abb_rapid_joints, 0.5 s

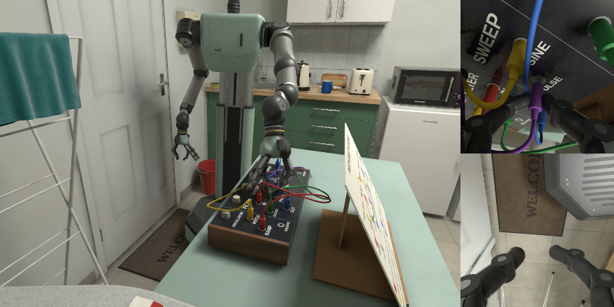R joints -56 1 7 106 -8 -43 -87, 86 -275 629, 12 -5 -99, 1 100 -5, 25, tips 0 -22 145, 23 102 129, 0 20 147, -23 102 129. L joints 62 12 -29 24 -29 -52 -31, 830 327 894, 44 14 -89, -35 94 -3, 6, tips 0 12 144, 23 -78 145, 0 -12 146, -23 -86 142. Torso joints 807. Base. Camera 1573 342 1281, -91 -19 -36, -21 98 1
T_ROB_R: MoveAbsJ [-55.7,1.3,7.4,106.4,-7.5,-43.5,-86.6], vmax, fine, tool0;
T_ROB_R: g_MoveTo 24.8;
T_ROB_R: Set_thumb [0.0,-22.3,145.1];
T_ROB_R: Set_index [23.0,102.3,129.4];
T_ROB_R: Set_middle [0.0,20.2,146.7];
T_ROB_R: Set_ring [-23.0,102.3,129.4];
T_ROB_L: MoveAbsJ [62.4,11.9,-28.9,24.3,-28.6,-52.4,-30.6], vmax, fine, tool0;
T_ROB_L: g_MoveTo 6.2;
T_ROB_L: Set_thumb [0.0,11.6,144.0];
T_ROB_L: Set_index [23.0,-77.8,145.1];
T_ROB_L: Set_middle [0.0,-12.3,145.9];
T_ROB_L: Set_ring [-23.0,-86.2,141.7];
Set_torso [807.2];
Set_base [0.0,0.0,0.0];

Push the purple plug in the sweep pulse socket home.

T_ROB_R: MoveAbsJ [-55.7,1.4,7.5,106.5,-7.8,-43.7,-86.4], vmax, fine, tool0;
T_ROB_R: g_MoveTo 25.2;
T_ROB_R: Set_thumb [0.0,-22.2,145.2];
T_ROB_R: Set_middle [0.0,20.9,147.0];
T_ROB_L: MoveAbsJ [62.8,10.7,-29.1,21.1,-26.8,-50.9,-32.4], vmax, fine, tool0;
T_ROB_L: g_MoveTo 0.0;
T_ROB_L: Set_thumb [0.0,-19.0,125.5];
T_ROB_L: Set_index [23.0,-78.2,144.8];
T_ROB_L: Set_middle [0.0,31.6,114.6];
T_ROB_L: Set_ring [-23.0,-86.5,141.6];
